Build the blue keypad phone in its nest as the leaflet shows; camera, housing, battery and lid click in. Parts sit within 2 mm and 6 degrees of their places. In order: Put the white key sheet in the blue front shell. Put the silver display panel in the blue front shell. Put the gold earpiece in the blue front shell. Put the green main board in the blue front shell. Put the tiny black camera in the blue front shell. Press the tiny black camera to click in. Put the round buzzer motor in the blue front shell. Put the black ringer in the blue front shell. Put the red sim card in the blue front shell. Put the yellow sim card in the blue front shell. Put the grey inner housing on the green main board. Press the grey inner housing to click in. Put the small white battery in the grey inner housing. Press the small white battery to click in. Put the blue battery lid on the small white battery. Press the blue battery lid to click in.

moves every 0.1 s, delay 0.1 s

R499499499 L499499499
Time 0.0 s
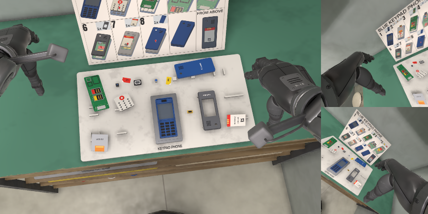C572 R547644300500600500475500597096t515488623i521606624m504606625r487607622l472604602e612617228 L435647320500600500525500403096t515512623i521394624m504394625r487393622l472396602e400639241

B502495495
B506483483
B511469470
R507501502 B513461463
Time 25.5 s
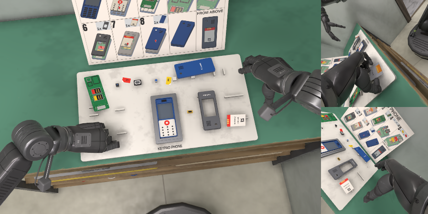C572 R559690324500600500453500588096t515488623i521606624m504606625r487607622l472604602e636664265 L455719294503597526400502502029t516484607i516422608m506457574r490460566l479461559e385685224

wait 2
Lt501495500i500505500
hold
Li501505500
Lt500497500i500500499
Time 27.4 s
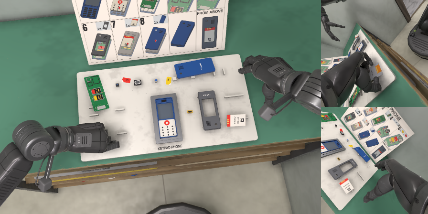C572 R559690324500600500453500588096t515488623i521606624m504606625r487607622l472604602e636664265 L456719294503597526400502502025t516480606i516425608m506456568r490459561l478460555e385685224

L500493500
L503489501
L508486503499499500500t500499500
L518485508496498500500t500499500i500502500
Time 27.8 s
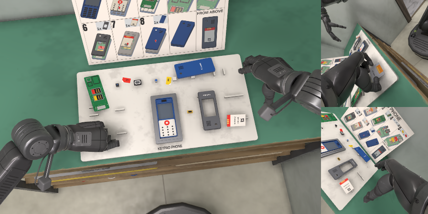C572 R559690324500600500453500588096t515488623i521606624m504606625r487607622l472604602e636664265 L457716295503597525400502501023t516480606i517427607m506456568r490459561l478460555e386684226

L520488510496498500500t500499500i500502500
L513493506t500499500m500500506r500501505l501501504
Lt500499500
L500498498500500500500r500500504
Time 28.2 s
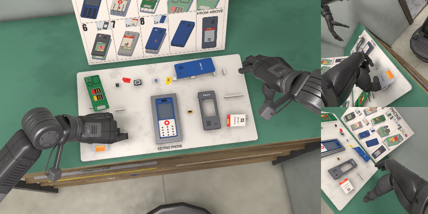C572 R559690324500600500453500588096t515488623i521606624m504606625r487607622l472604602e636664265 L462713298502598522400502500020t516478606i517429607m506457573r490460565l479461558e389684233

Lt500499500i500501500m500500501
Li500500501
hold
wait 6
L494499496501498501500t500505500i499494499
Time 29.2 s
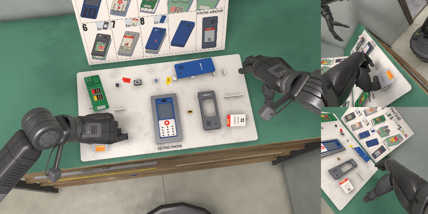C572 R559690324500600500453500588096t515488623i521606624m504606625r487607622l472604602e636664265 L462713297502598521400502500019t516477606i517429608m506457574r490460566l479461559e389684233

L488499493501497501500t499507501i499493499
L484501491501496501500
L485503491502496501500t500503501
L490505494501497501500
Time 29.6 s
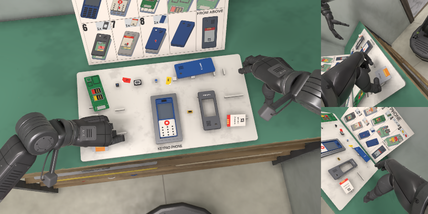C572 R559690324500600500453500588096t515488623i521606624m504606625r487607622l472604602e636664265 L457713295500597523400501495029t515484607i516422607m506457574r490460566l479461559e386683227

L496504497
L499502499
hold
hold
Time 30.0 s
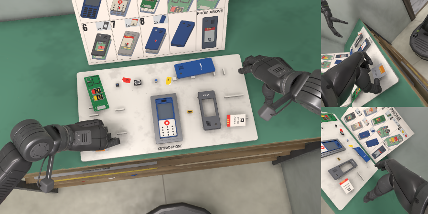C572 R559690324500600500453500588096t515488623i521606624m504606625r487607622l472604602e636664265 L455715294499597523400500493030t516484607i516422607m506457574r490460566l479461559e385683225

hold
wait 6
L500502499501500500500
L500506499502500499500
L500508499
